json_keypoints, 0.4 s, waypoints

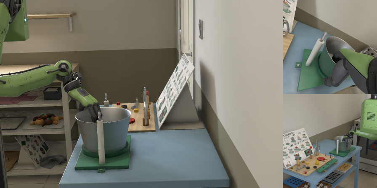R 386 -336 95, 0 0 -100, 77 -64 0, 44, tips 15 17 124, 21 76 125, 4 76 125, -12 77 122. Base. Camera 445 -1845 571, 9 97 -24, 99 -10 -3
{"arm": {"points": [386.2, -336.5, 215.3, 361.6, -315.8, 95.3, 410.8, -356.7, 95.2], "thumb": [15.4, 17.3, 124.0], "index": [20.8, 76.1, 125.1], "middle": [4.2, 76.3, 125.1], "ring": [-12.4, 76.7, 121.6]}, "base": [0.0, 0.0, 0.000]}

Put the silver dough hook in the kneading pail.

{"arm": {"points": [400.7, -342.2, 349.1, 387.1, -319.1, 227.8, 422.2, -372.9, 230.6], "thumb": [15.7, 17.5, 124.7], "index": [20.6, 76.4, 125.0], "middle": [4.9, 76.8, 125.8], "ring": [-12.6, 76.5, 121.1]}}
